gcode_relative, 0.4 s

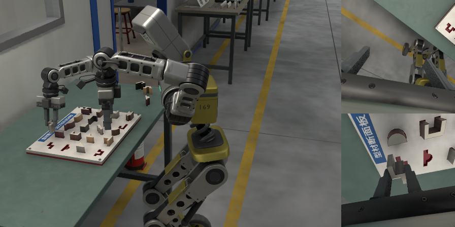R 582 19 104, 7 20 -98, -94 34 0, 27. L 303 385 294, 0 0 -100, 0 -100 0, 110. Base. Camera 185 1669 907, -6 -90 -42, -100 7 -1

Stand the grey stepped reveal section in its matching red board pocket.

T1 G91 G1 X4.7 Y34.5 Z-36.8 A0.0 B0.0 C0.0 S0.0
